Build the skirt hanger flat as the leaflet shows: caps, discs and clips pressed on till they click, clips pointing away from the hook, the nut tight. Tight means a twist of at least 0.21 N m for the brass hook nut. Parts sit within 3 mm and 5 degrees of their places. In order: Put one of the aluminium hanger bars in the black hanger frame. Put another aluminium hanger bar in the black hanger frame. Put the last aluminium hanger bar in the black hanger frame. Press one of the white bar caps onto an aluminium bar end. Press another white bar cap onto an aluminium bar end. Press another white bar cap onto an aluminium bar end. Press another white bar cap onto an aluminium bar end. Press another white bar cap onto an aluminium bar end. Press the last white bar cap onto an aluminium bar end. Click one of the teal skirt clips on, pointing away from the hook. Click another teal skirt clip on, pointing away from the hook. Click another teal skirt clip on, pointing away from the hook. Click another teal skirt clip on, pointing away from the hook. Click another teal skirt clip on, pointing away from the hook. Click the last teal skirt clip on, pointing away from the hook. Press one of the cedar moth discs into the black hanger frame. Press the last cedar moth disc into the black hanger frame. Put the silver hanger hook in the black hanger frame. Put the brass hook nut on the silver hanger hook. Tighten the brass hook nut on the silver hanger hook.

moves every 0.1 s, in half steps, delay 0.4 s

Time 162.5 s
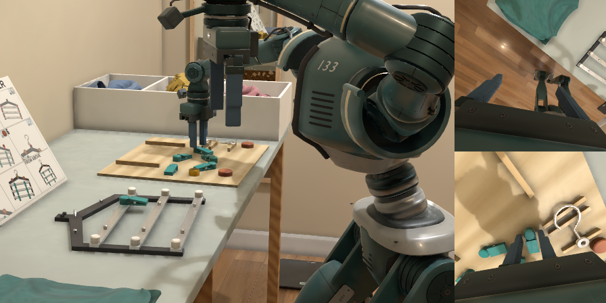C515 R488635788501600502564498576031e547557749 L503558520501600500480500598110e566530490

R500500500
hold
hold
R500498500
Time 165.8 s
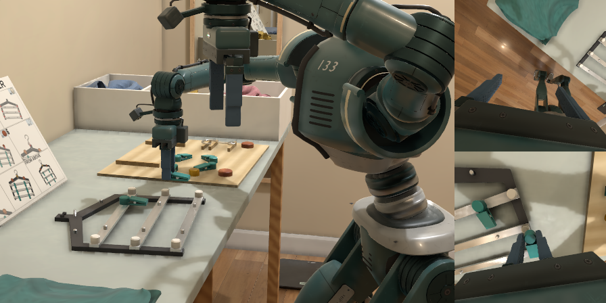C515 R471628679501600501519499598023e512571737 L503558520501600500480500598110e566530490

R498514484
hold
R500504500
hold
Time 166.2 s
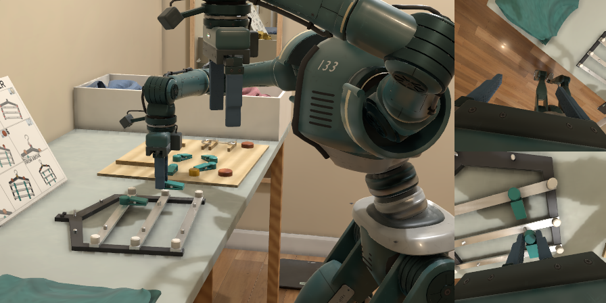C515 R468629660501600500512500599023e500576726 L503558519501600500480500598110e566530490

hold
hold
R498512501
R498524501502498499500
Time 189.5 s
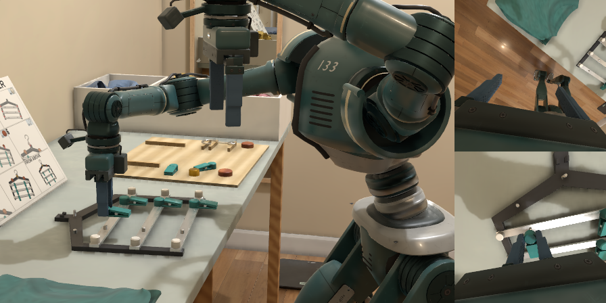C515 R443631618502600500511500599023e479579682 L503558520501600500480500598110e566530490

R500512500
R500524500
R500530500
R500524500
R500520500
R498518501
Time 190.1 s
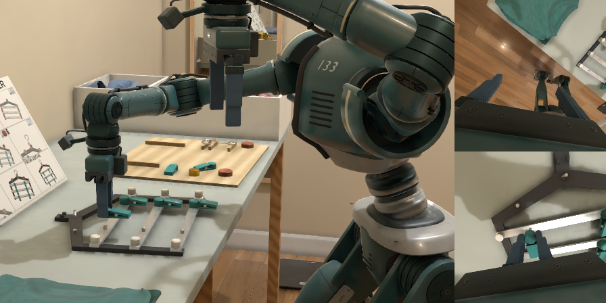C515 R443632618501600500511500599023e479580681 L503558520501600500480500598110e566530490

R500528500
R500540500
R500542500
hold
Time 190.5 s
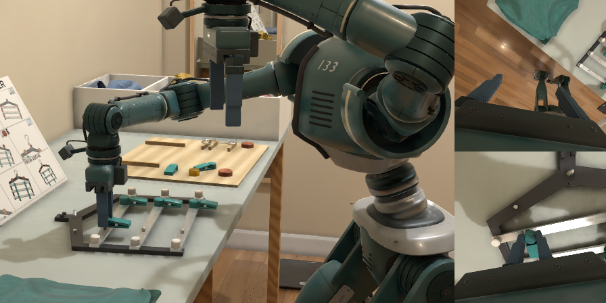C515 R443637618501600500511500599023e480582681 L503558520501600500480500598110e566530490

R500510500
R500500500
R500492500e497488503
R500484500
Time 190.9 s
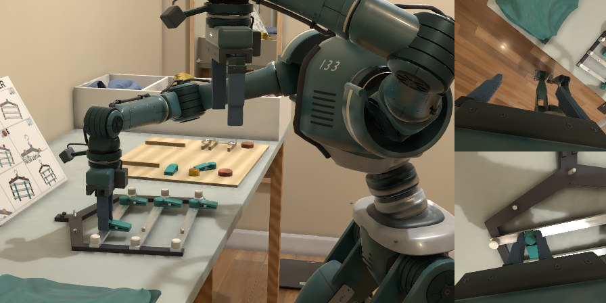C515 R443638618501600500511500599023e480583681 L504558520500600500480500598110e566530490

R500482500
hold
hold
hold
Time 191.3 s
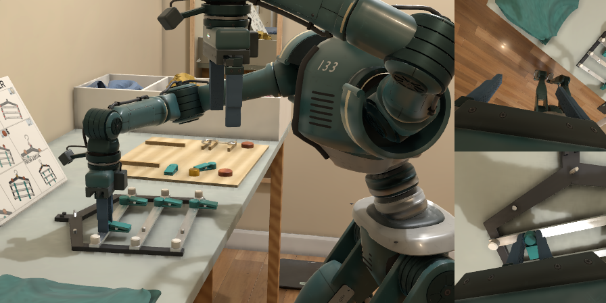C515 R443639618502600500511500599023e480583681 L503558519501600500480500598110e566530490

hold
R500502500
R500508500502500499511
R500508500
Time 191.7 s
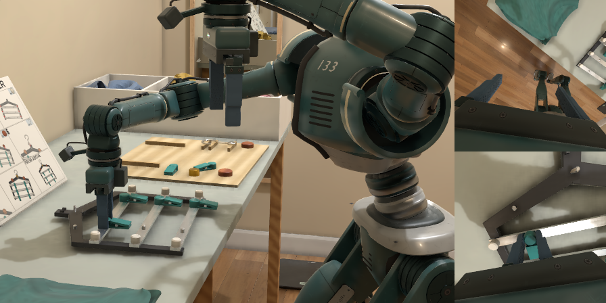C515 R443638618501600499511500599023e480582682 L503558520501600500480500598110e566530490

hold
hold
hold
R501490502
R501476502
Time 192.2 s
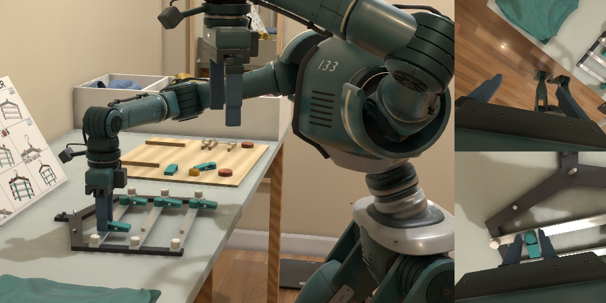C515 R443638618501600500511500599034e480582681 L503558520501600500480500598110e566530490

R503460507
R508454516500500500505
R516466537500498500500
R524484557500494500500
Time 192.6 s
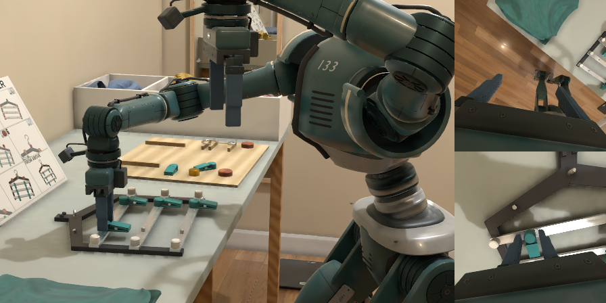C515 R443638618502600500511500599034e480582681 L503558520501600500480500598110e566530490

R533496582500492500500
R541500598500490500500
R545502607502488499500e542494606
R545502609502486499500e550490603
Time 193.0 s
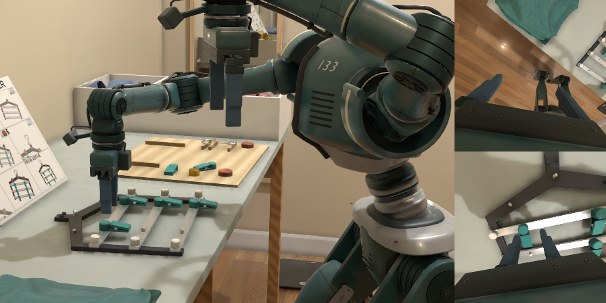C515 R445630623501600500510500599039e480579686 L503558519501600500480500598110e566530490

R545502609502482499500e557486600
R545504609499480498500e566484597
R545504609501480497500
R545502609501480497500
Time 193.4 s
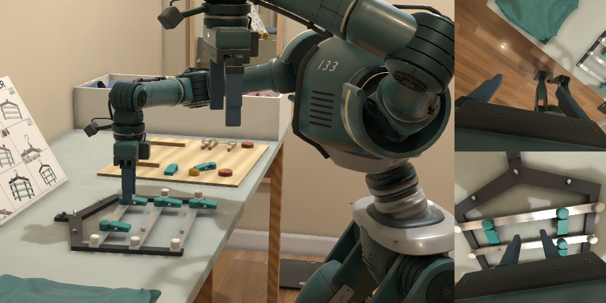C515 R452629640501600500504500600039e486579705 L503558520501600500480500598110e566530490

R547502608502478499500
R547502608500478500500
R545502609500480500500
R545502609499480498500
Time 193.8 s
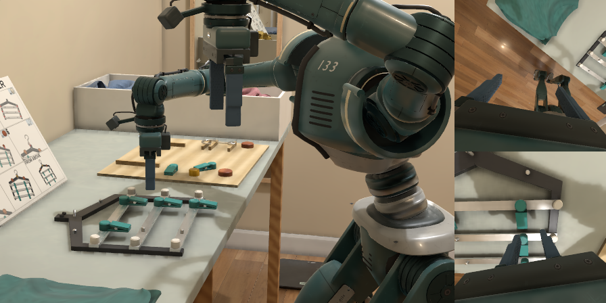C515 R463629666501600501489499599039e500576726 L503558520501600500480500598110e566530490

R545502607501478497500
R545502607502478499500
R545502607500480500500
R545502609500480500500
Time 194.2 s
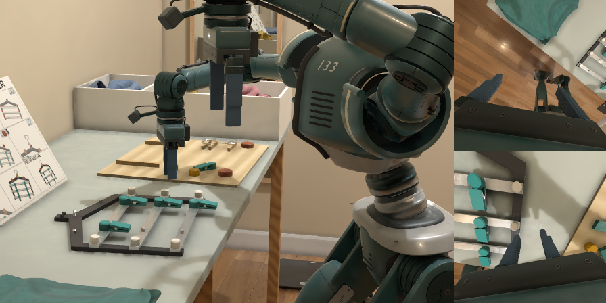C515 R473629688500600501474500596039e520569741 L503558520501600500480500598110e566530490

R545502609502482499500e588458505
R545502607502482499500e581464499
R541502604500486500500e571468495
R541502598500488500500e561472492
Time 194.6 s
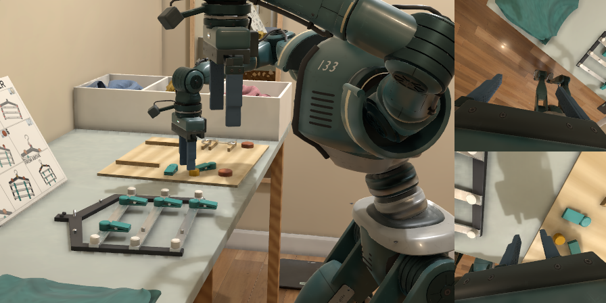C515 R483629711500600501459499591039e541558749 L503558520501600500480500598110e566530490

R535502581500490500500
R526502563500492500500
R514504537
R507506519502498499500
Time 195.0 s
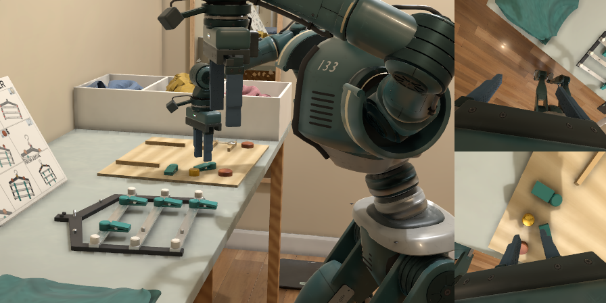C515 R492629733500600501449499586039e558550749 L503558520501600500480500598110e566530490

hold
R501502502
hold
hold
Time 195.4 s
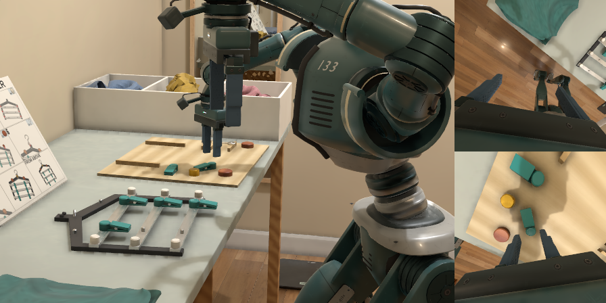C515 R497630744500600501445499584039e566547748 L503558520501600500480500598110e566530490

hold
R500518500
R502534499
R502540499
R499534498
R500522500
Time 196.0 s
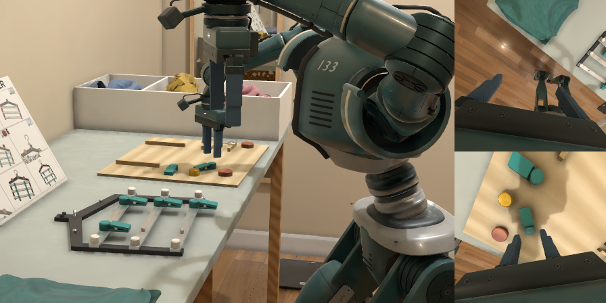C515 R497630745500600502445498583039e565547748 L503558520501600500480500598110e566530490

hold
hold
R500500500498500501474
hold
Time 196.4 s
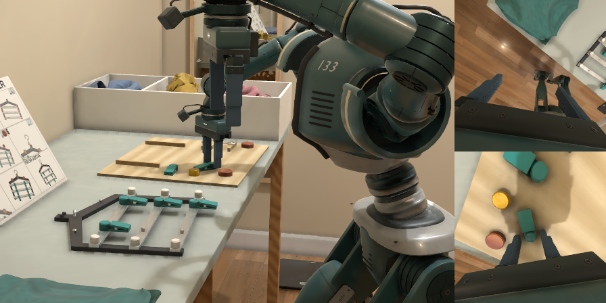C515 R498638745500600502445498583039e563548748 L503558520501600500480500598110e566530490

hold
hold
hold
hold
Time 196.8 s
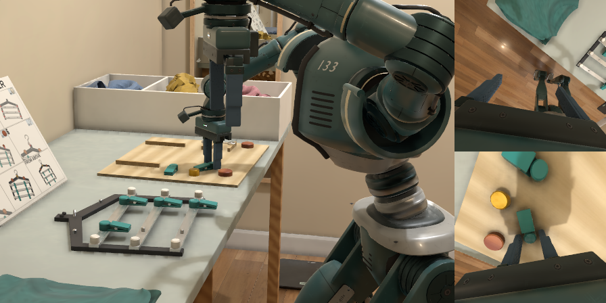C515 R498639745500600501445499583030e562548748 L503558520501600500480500598110e566530490

R500498500
R500488500
R500474500
R499460498500498500500
R499452496502494499500
R496462491502486499500
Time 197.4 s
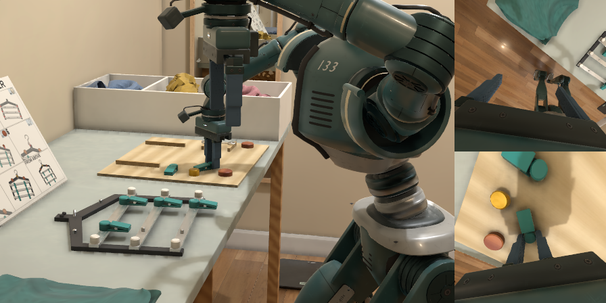C515 R498638745500600501445499583023e562548748 L503558520501600500480500598110e566530490

R496480482499478498500e503506501
R494492472497470499500
R491498465500462500500
R490500457500460500500
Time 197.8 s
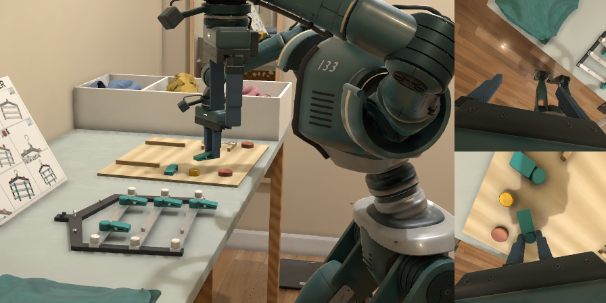C515 R497630744500600502442498582023e565546748 L503558520501600500480500598110e566530490

R488500451500460500500
R484500442500460500500
R483498434500460500500
R482498423500460500500
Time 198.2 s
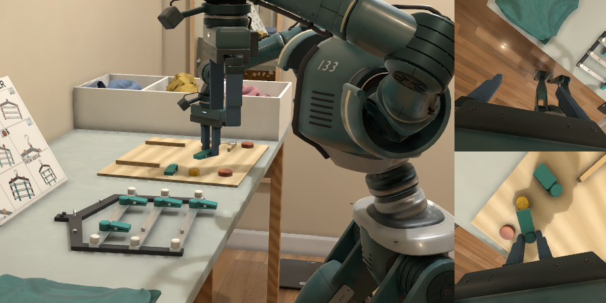C515 R496628739500600501428499569023e565547748 L503558520501600500480500598110e566530490

R480498418500460500500
R476500409500460500500
R474498403500460500500
R474498398500460500500
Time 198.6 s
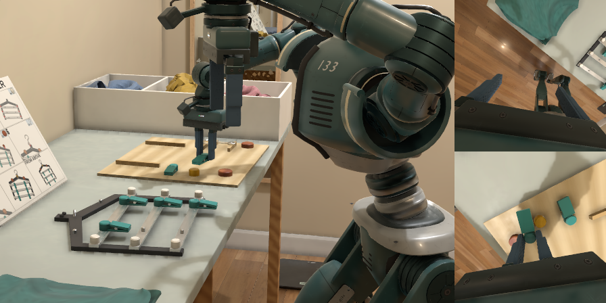C515 R492628725500600501409500542023e559549749 L503558520501600500480500598110e566530490

R474498398498460501500
R473500399498460501500
R472498397500460500500
R474498397500460500500e398546457
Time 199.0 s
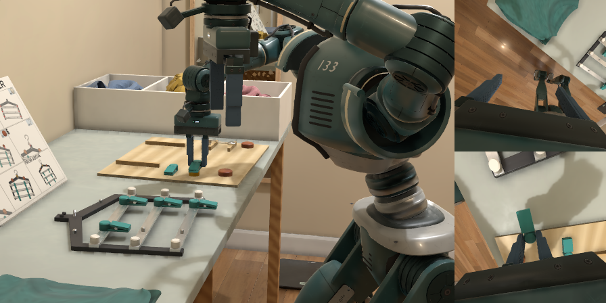C515 R487628706501600502401500515023e546555749 L503558520501600500480500598110e566530490

R472498397500460500500
R473498399500460500500
R474500397500460500500
R472498397498462501500
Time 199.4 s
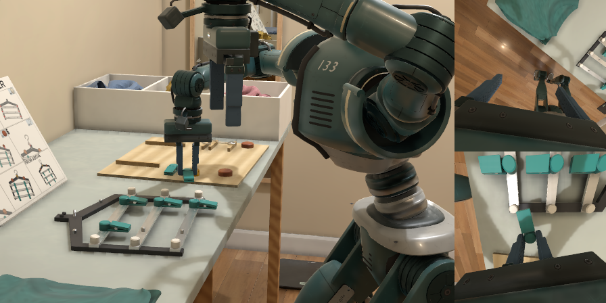C515 R481628684501600501401501486023e527566745 L503558520501600500480500598110e566530490

R474498397498460501500
R474498398498460501500
R475500400500460500500
R475500407500460500500
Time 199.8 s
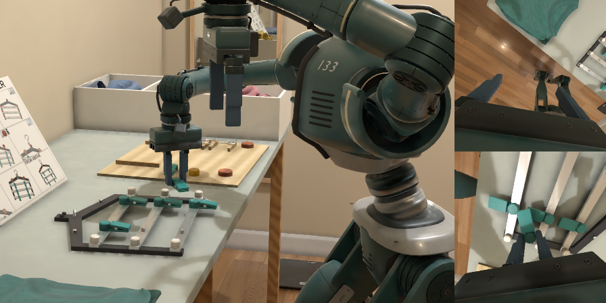C515 R476628666501600501408501461023e507574732 L503558520501600500480500598110e566530490

R478498412501460502500
R479498422498460501500
R482498430498460501500
R484500440498460501500
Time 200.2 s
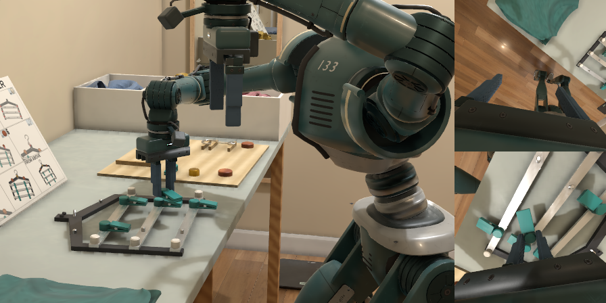C515 R470629642502600501425502434023e492579715 L503558520501600500480500598110e566530490

R487500447500462500500
R489500455500462500500
R490500463498460501500
R493502471498462501500
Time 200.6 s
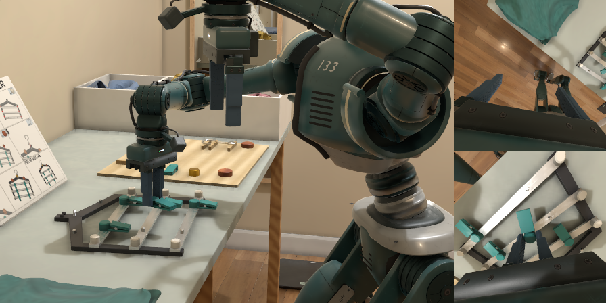C515 R466628626502600500447501415023e484580699 L503558520501600500480500598110e566530490

R495504481500468500500e494488483
R498510488500476500500e496492489
R498514494500486500500e500504494
R499512498500494500500e501508497
